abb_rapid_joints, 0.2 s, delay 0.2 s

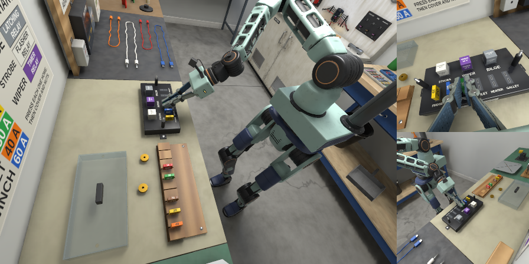R joints 90 72 66 134 -153 42 -90, 520 -210 934, 74 -12 -66, -16 -99 0, 7. Torso joints 417. Base. Camera 722 289 1445, -40 -50 -77, -90 38 21
MoveAbsJ [90.5,71.7,66.3,134.0,-152.7,41.6,-89.9], vmax, fine, tool0;
g_MoveTo 7.4;
Set_torso [416.6];
Set_base [0.0,0.0,0.0];

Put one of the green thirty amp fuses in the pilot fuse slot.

MoveAbsJ [90.5,71.7,66.3,134.0,-152.8,41.7,-89.8], vmax, fine, tool0;
g_MoveTo 21.6;
Set_base [-0.1,0.1,0.0];
